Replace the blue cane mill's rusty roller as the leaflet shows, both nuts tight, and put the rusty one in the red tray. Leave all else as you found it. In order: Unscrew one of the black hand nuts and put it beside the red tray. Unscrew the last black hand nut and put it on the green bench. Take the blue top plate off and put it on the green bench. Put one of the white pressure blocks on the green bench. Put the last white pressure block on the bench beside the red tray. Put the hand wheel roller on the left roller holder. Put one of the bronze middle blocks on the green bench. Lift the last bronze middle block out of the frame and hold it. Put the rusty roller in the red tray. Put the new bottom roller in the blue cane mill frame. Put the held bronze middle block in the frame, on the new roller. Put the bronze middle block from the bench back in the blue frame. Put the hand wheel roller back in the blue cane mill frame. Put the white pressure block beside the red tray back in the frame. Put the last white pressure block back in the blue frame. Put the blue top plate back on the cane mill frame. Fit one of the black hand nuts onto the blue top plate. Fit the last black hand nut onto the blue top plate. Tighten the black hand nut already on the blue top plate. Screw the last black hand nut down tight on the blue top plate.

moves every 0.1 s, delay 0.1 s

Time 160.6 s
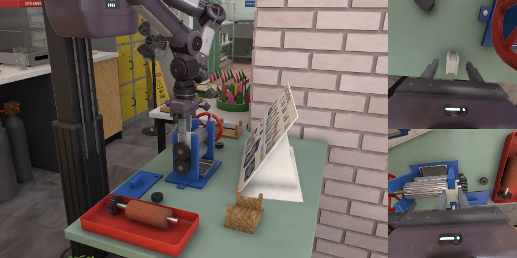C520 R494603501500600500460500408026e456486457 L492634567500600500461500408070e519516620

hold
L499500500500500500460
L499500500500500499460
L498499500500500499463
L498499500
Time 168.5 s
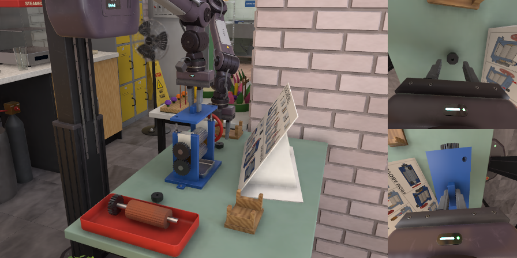C520 R502586517500600500408500540015e461484464 L526629569500600499592500462053e520510626

hold
hold
hold
hold
hold
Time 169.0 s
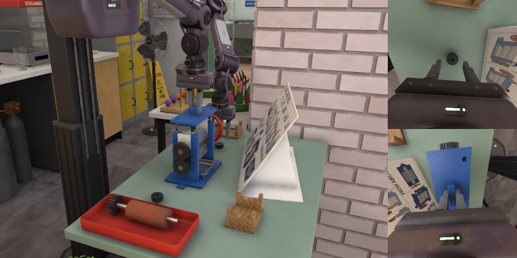C520 R502587517500600500408500540015e461485465 L526629569500600499592500462053e520510626

hold
R498498499 L498498499
L498498498
hold
hold
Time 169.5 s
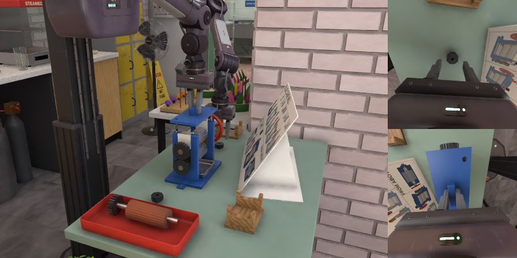C520 R501587517500600500408500540015e461485464 L526629569500600499592500461053e520510625

hold
R497499500500499500500 L499509501500499499500
R497501500 L500519501
R498502500 L499521501500499500500
R499502499 L499517500
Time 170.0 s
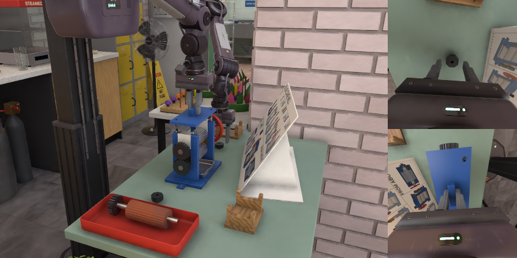C520 R501588517500600500408500539015e461485464 L526635569500600500593499462053e519513624

R499502499 L499512499
R498502499 L498508500
R498501500 L498504500
R498501500
L499499500
